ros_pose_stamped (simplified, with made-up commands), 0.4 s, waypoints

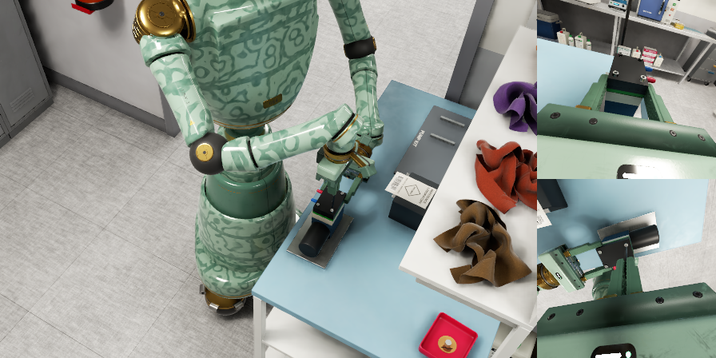R 458 -40 207, 0 1 -100, 40 -92 -1, 3. L 414 14 100, 45 -87 -19, -89 -45 -1, 56. Base. Camera 1084 -664 1296, -52 36 -77, 56 83 1
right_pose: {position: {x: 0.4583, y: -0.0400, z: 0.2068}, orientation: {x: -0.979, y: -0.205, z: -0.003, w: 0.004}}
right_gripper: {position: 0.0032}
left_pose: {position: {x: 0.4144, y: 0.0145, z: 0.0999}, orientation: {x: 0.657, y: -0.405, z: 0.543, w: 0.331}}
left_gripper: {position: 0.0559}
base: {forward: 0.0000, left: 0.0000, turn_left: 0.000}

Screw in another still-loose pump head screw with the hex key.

right_pose: {position: {x: 0.4616, y: -0.0422, z: 0.2068}, orientation: {x: -0.781, y: -0.624, z: -0.003, w: 0.003}}
right_gripper: {position: 0.0000}
left_pose: {position: {x: 0.4139, y: 0.0144, z: 0.0997}, orientation: {x: 0.656, y: -0.402, z: 0.546, w: 0.331}}
left_gripper: {position: 0.0454}
base: {forward: -0.0001, left: 0.0003, turn_left: 0.000}
